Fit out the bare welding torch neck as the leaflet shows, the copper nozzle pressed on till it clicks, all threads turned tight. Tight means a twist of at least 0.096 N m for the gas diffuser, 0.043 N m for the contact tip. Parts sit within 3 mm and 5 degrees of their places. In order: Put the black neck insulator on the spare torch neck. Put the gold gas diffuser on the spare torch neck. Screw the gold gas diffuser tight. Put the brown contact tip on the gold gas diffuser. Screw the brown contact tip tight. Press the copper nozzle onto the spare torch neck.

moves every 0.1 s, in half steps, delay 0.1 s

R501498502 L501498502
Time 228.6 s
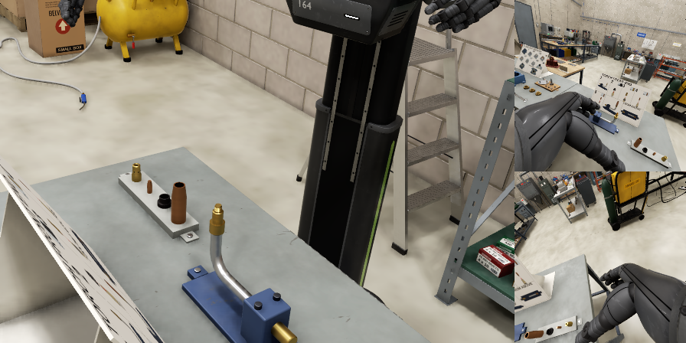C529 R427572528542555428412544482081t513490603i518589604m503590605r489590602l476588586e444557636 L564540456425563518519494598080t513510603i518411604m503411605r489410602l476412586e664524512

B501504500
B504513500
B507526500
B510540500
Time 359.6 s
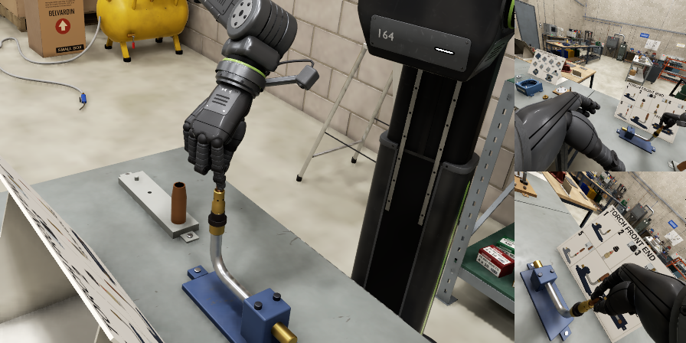C529 R496592412500600500448500414000t506532605i516545606m505537561r492534554l482533549e487546506 L600541410425563518519494598080t513510603i518411604m503411605r489410602l476412586e700524466

Rt511509497i500492497
Rt510511496i499490495
Rt509512496i499488495
Rt508513495
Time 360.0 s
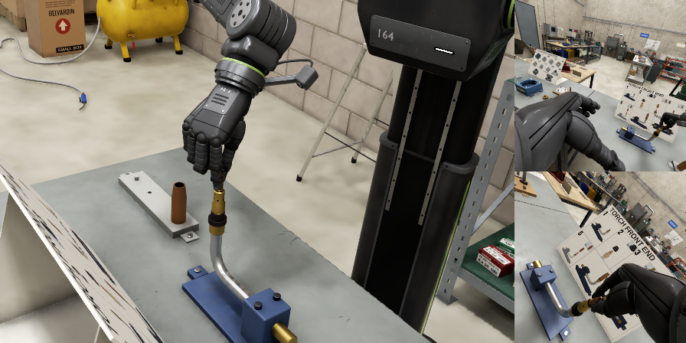C529 R495592412500600500448500415000t510531605i516546606m505537561r492534554l482533549e487546506 L599540410425563518519494598080t513510603i518411604m503411605r489410602l476412586e700524466

Rt507514495i500486495
Ri501486494
Ri501485494
Rt502497500i498502500
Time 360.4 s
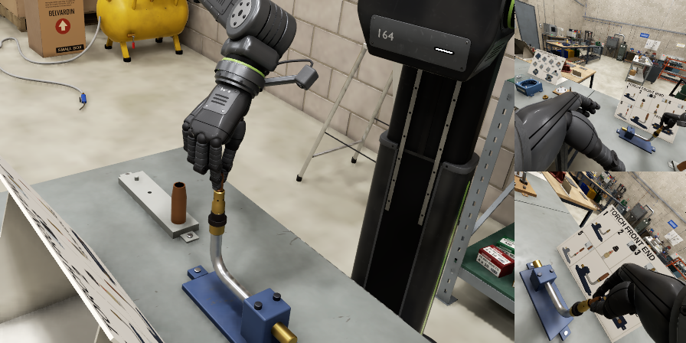C529 R495592412500600500448500415000t512531605i516546606m505537561r492534554l482533549e487546506 L599540410425563518519494598080t513510603i518411604m503411605r489410602l476412586e700524466

Rt502494500i497505500
Rt501495500
Rt497497500i503503500
Rt493501500i507500500
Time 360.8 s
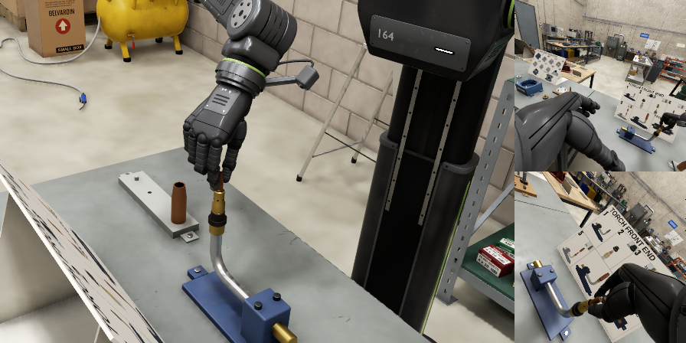C529 R496592412500600500448500415006t512525605i514551606m505537561r492534554l482533549e487546506 L600540410425563518519494598080t513510603i518411604m503411605r489410602l476412586e700524466

Rt491504500i509497500
Rt493506500i506495500
Rt499507500i501493499
Rt507511499i496489497
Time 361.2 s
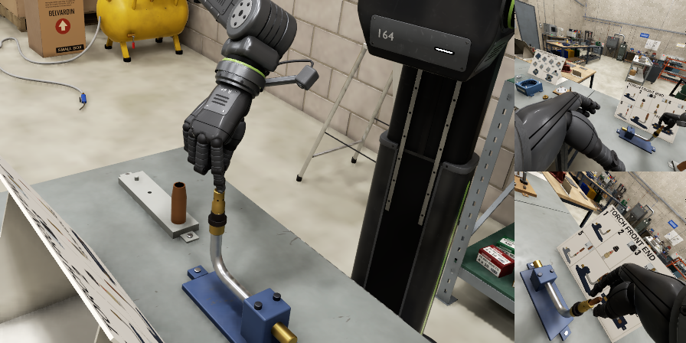C529 R496593412500600500448500415000t503529605i522547606m505537561r492534554l482533549e487546506 L599541410425563518519494598080t513510603i518411604m503411605r489410602l476412586e700524466

Rt511513497i494486495
Rt512507498i496491496
Ri497491497
Rt511508498i499491497
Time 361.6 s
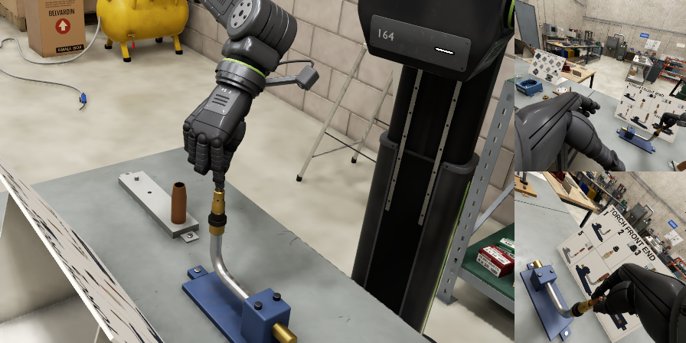C529 R496593412500600500448500415000t508532605i518545606m505537561r492534554l482533549e487546506 L599541410425563518519494598080t513510603i518411604m503411605r489410602l476412586e700524466

Rt510510497i499490496
Rt509512496i499488495
Rt508513495i499487494
Rt508514494i499487494
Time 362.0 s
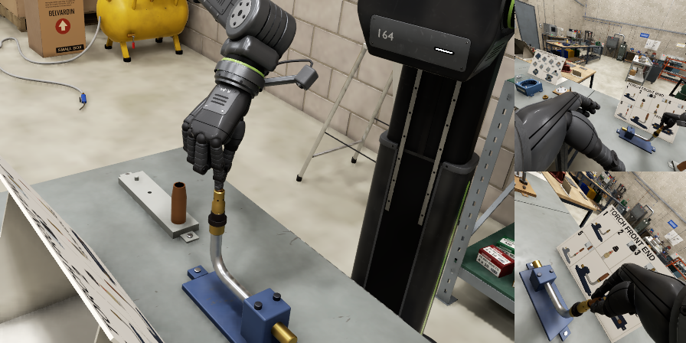C529 R495592412500600500448500415000t510530606i517544606m505537561r492534554l482533549e487546506 L599541410425563518519494598080t513510603i518411604m503411605r489410602l476412586e700524466

Rt508515494
Ri498487494
Rt503499500i495502500
Rt502495500i496505499
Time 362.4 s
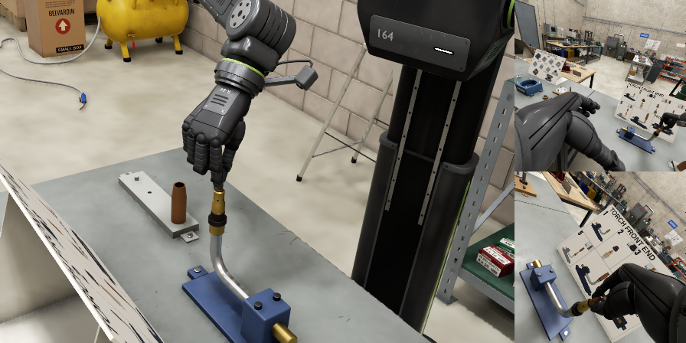C529 R495593412500600500448500415000t511530605i515546606m505537561r492534554l482533549e487546506 L599540410425563518519494598080t513510603i518411604m503411605r489410602l476412586e700524466

Rt501495500i499505500
Rt499497500i502504500
Rt494499500i505501500
Rt491503500i508497500
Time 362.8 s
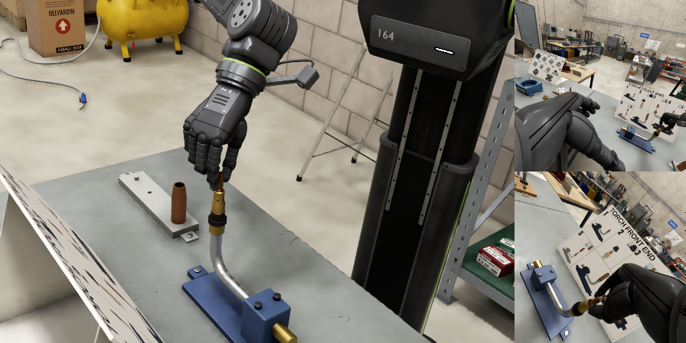C529 R496592412500600500448500415006t512525605i514551606m505537561r492534554l482533549e487546506 L600540410425563518519494598080t513510603i518411604m503411605r489410602l476412586e700524466

Rt491505500i508495500
Rt497506500i504494499
Rt504509499i498491498
Rt510513498i494487496
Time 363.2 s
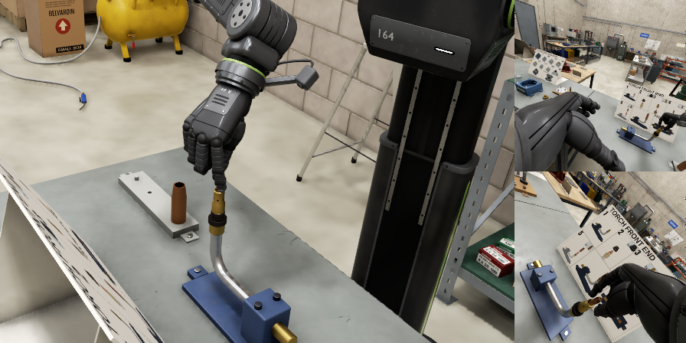C529 R496592412500600500448500415000t503530605i522545605m505537561r492534554l482533549e487546506 L599541410425563518519494598080t513510603i518411604m503411605r489410602l476412586e700524466

Rt511512497i495487495
Rt512507499i497491497
Rt512507498
Rt511509497i497490495
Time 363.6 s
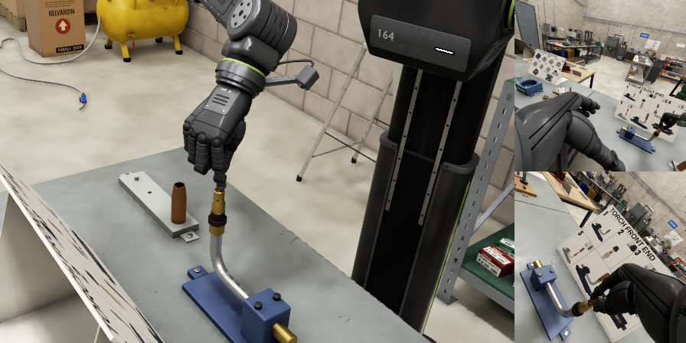C529 R496592412500600500448500415000t508532605i519544606m505537561r492534554l482533549e487546506 L599540410425563518519494598080t513510603i518411604m503411605r489410602l476412586e700524466

hold
Rt509512495i498488494
Rt508513495i498487494
Rt508514495
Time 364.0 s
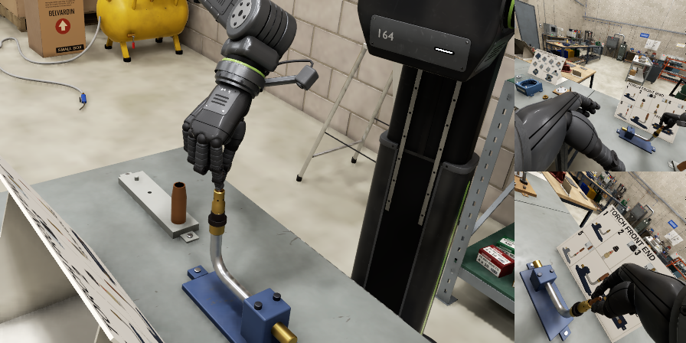C529 R496593412500600500448500415000t509531605i518545606m505537561r492534554l482533549e487546506 L599541410425563518519494598080t513510603i518411604m503411605r489410602l476412586e700524466

Rt508514495
hold
Rt502497500i500503500
Rt501495500i499505500
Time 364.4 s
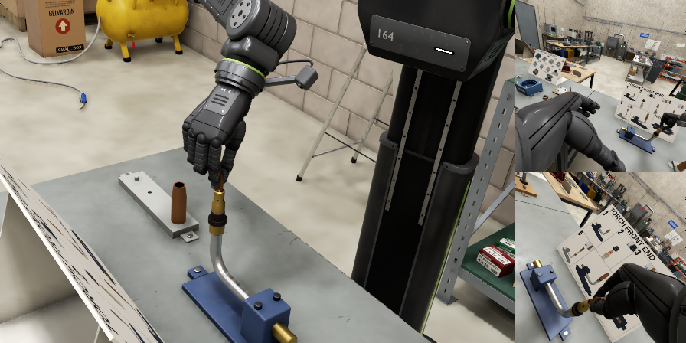C529 R495593412500600500448500415000t513530605i513547606m505537561r492534554l482533549e487546506 L599540410425563518519494598080t513510603i518411604m503411605r489410602l476412586e700524466

Rt499495500i500505500
Rt496497500i504502500
Rt492501500i508499500
Rt491504500i509496500
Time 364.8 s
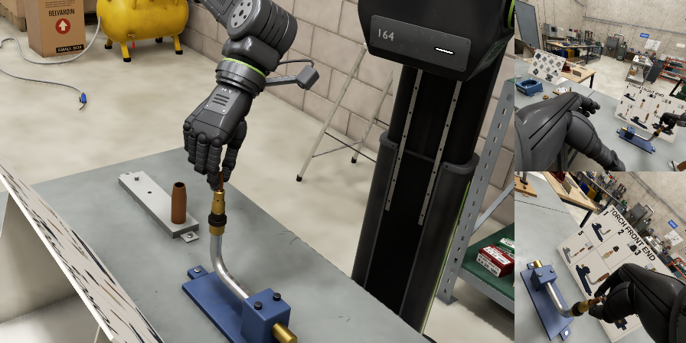C529 R496592412500600500448500415006t510525605i516551606m505537561r492534554l482533549e487546506 L600541410425563518519494598080t513510603i518411604m503411605r489410602l476412586e700524466

Rt494506500i505495500
Rt501508500i500492499
Rt508512498i495488496
Rt512513497i495486495
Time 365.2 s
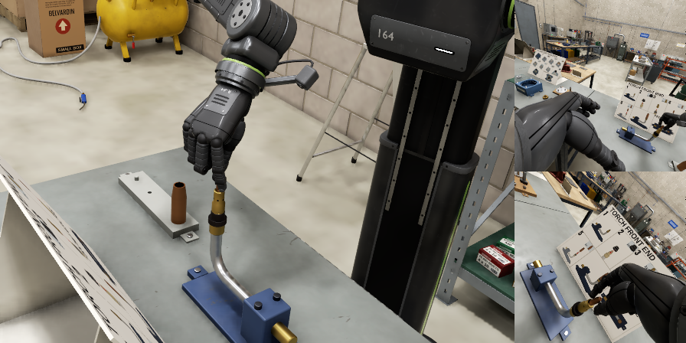C529 R496592412500600500448500415000t506533605i521543605m505537561r492534554l482533549e487546506 L599541410425563518519494598080t513510603i518411604m503411605r489410602l476412586e700524466

Rt512507498i496491497
hold
Rt510508498i495490496
Rt510510497i497489495
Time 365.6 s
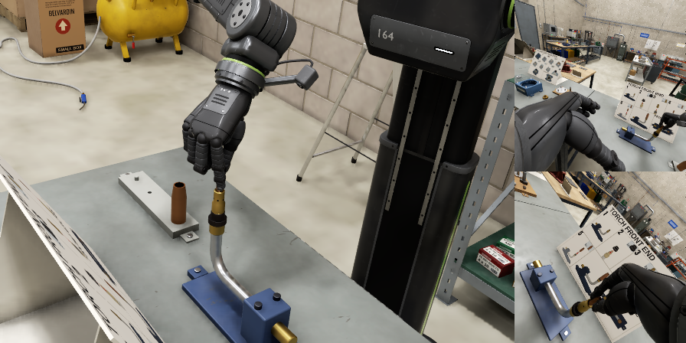C529 R496592412500600500448500415000t509532605i518545606m505537561r492534554l482533549e487546506 L599541410425563518519494598080t513510603i518411604m503411605r489410602l476412586e700524466

Rt509512496
Rt509513495i499488494
Ri498487494
Rt508514494
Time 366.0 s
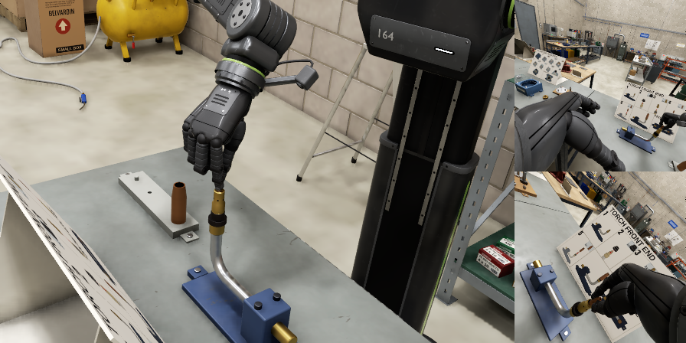C529 R496593412500600500448500415000t509531605i517545606m505537561r492534554l482533549e487546506 L599541410425563518519494598080t513510603i518411604m503411605r489410602l476412586e700524466

hold
Rt502499500i500502500
Rt502495500i500505500
Rt501495500
